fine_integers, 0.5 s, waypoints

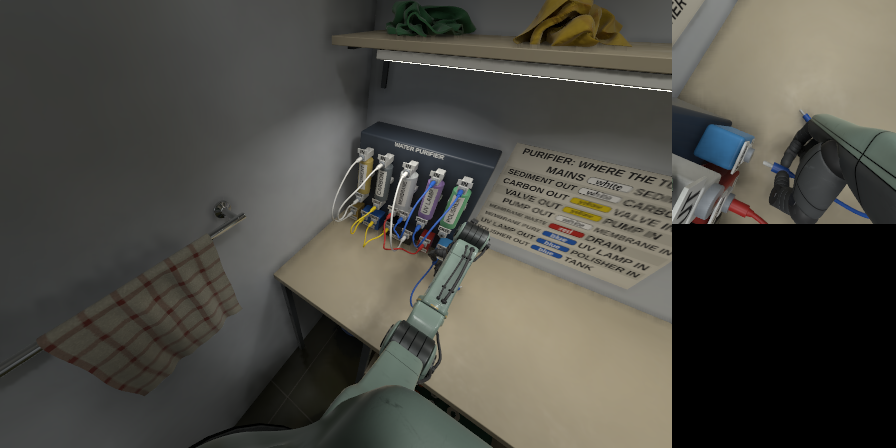R 100 -713 59, 66 -29 -69, -70 6 -71, 1, tips 24 40 128, 25 66 131, 8 54 75, -14 52 67. Base. Head -54 43. Camera 79 -67 756, 43 -59 -68, -81 -59 0
9998,-71251,5859,-16576,20027,-10000,139,2420,3950,12841,2497,6588,13120,849,5410,7528,-1363,5215,6700,0,0,0,-9436,7491

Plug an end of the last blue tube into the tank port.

9921,-72696,5772,-16608,19691,-10892,0,2522,4565,12577,2578,6120,12868,848,5412,7520,-1361,5219,6693,7,0,5,-9443,7491
